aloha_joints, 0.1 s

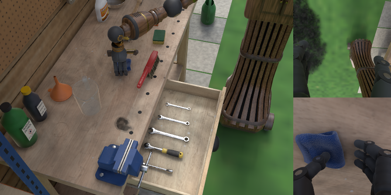R joints 38 50 47 37 -97 -52, 516 -704 197, -2 0 -100, 94 35 -2, 49, tips 0 -34 145, 23 32 147, 0 33 147, -23 32 146. L joints -10 141 120 -47 58 -68, 436 370 454, 0 0 -100, 0 -100 0, 126, tips 0 76 145, 23 -74 147, 0 -74 147, -23 -74 147. Torso joints 791. Camera 1516 -175 1350, -58 -23 -78, -32 95 -5
[-0.173, 2.466, 2.101, -0.819, 1.004, -1.186, 1.00, 0.000, 0.076, 0.145, 0.023, -0.074, 0.147, 0.000, -0.074, 0.147, -0.023, -0.074, 0.147, 0.660, 0.869, 0.828, 0.646, -1.694, -0.908, 0.39, 0.000, -0.034, 0.145, 0.023, 0.032, 0.147, 0.000, 0.033, 0.147, -0.023, 0.032, 0.146, 0.791]

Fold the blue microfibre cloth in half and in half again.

[-0.167, 2.459, 2.105, -0.826, 1.008, -1.181, 1.00, 0.000, 0.076, 0.145, 0.023, -0.074, 0.147, 0.000, -0.074, 0.147, -0.023, -0.074, 0.147, 0.661, 0.891, 0.858, 0.664, -1.727, -0.902, 0.57, 0.000, -0.046, 0.145, 0.023, 0.045, 0.147, 0.000, 0.044, 0.147, -0.023, 0.044, 0.146, 0.791]
